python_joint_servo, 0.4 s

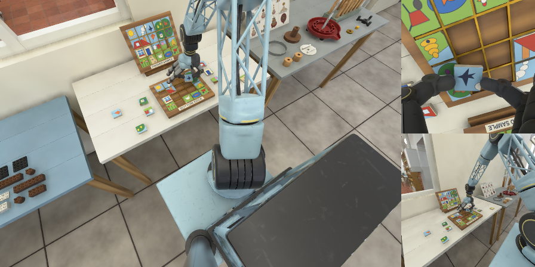R joints 32 37 15 110 -9 30 -79, 673 -192 53, 10 6 -99, 39 92 9, 39, tips 0 -33 158, 30 117 163, 0 30 160, -30 113 166. Torso joints 472. Camera -7 168 803, 38 -25 -89, -55 -83 0
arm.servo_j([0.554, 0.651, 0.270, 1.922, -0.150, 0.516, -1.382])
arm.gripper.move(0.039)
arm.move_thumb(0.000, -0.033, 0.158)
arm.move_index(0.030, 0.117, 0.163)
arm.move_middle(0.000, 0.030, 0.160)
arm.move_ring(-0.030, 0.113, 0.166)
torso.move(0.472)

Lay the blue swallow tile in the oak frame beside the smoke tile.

arm.servo_j([0.546, 0.713, 0.396, 1.845, -0.225, 0.562, -1.588])
arm.gripper.move(0.025)
arm.move_thumb(0.000, -0.032, 0.157)
arm.move_index(0.030, 0.118, 0.164)
arm.move_middle(0.000, 0.026, 0.159)
arm.move_ring(-0.030, 0.112, 0.166)
